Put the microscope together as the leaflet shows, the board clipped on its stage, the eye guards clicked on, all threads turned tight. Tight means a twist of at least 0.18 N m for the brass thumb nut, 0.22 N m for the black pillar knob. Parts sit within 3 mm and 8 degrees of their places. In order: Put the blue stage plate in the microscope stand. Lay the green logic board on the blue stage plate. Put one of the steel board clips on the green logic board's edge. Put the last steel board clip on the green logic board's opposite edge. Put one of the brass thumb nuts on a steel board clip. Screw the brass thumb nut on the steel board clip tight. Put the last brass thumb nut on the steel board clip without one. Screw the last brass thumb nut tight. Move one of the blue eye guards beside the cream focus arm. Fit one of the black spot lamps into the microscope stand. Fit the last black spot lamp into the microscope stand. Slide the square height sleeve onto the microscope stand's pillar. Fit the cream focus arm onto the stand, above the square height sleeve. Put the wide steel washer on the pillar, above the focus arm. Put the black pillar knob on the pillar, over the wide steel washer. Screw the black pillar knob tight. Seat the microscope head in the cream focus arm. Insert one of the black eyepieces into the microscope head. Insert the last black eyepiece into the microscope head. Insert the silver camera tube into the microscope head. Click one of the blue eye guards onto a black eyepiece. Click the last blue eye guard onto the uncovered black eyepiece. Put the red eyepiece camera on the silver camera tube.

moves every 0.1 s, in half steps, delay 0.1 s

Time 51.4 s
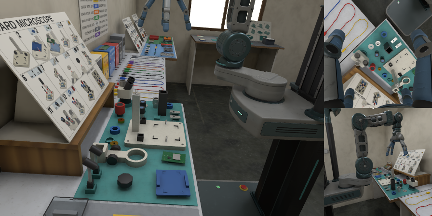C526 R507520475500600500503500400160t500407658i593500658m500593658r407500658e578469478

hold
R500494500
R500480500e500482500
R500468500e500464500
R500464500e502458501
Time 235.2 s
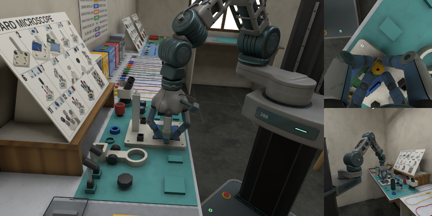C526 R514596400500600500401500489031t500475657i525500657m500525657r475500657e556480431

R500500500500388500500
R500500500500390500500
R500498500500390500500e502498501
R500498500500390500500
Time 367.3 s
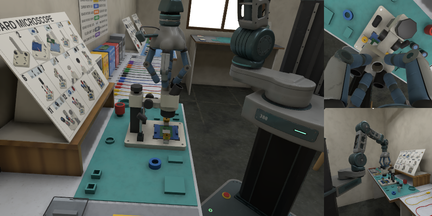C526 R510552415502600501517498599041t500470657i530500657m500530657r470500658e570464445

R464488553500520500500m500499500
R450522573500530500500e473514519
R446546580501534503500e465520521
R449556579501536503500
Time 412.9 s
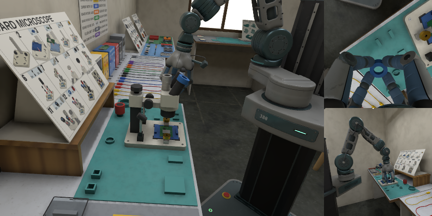C526 R523576458485599501404486476029t500478657i524500657m500526657r476500658e588465462

R518424434505472515500
R518424434505470515500
R517422436505470515500
R518422434508472514500e557496513
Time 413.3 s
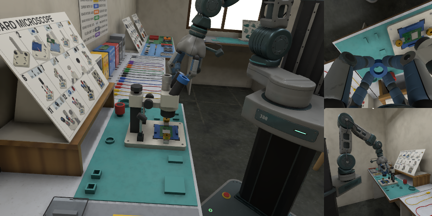C526 R527557442472596501415476453029t500478657i524500657m500526657r476500658e604462463

R518424434508472514500
R516426433508474514500
R511432430508476514500
R502456434509478512500
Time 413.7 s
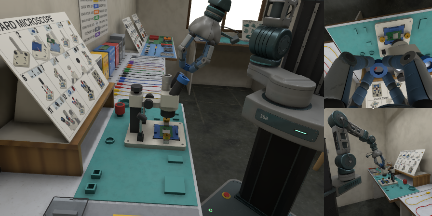C526 R529543430463593500427471438029t500478657i524500657m500526657r476500658e610462467

R488492445508482510500
R479520465505488507500
R480528483502494504500
R490522497
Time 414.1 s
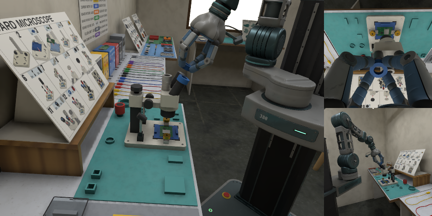C526 R526545421458591500435470430029t500478657i524500657m500526657r476500658e604462465

R496510500
hold
R500500500500498500500
hold
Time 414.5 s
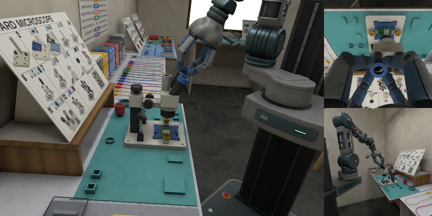C526 R525546421458591500435470430029t500478657i524500657m500526657r476500658e604462464

hold
R501504503501500503500
R500506504500500504500
R498506503
